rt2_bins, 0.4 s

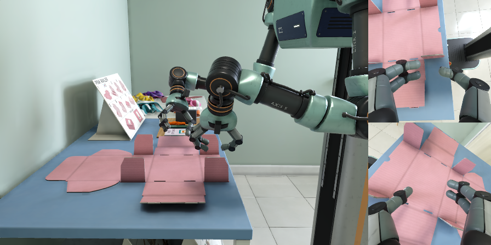R 465 -65 110, -1 70 -71, 85 38 36, 67, tips 0 -42 142, 12 42 142, -12 41 143. L 356 155 120, 1 -51 -86, -99 12 -8, 32, tips 0 25 130, 12 -24 130, -12 -24 130. Base. Camera 434 872 373, 1 -97 -24, -100 -1 0

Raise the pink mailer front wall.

0 148 163 100 130 171 87 121 128 128 128 128 128 128 128 128 128 122 122 126 143 181 225 189 128 128 128 128 128 128 128 128 128 128 128 128
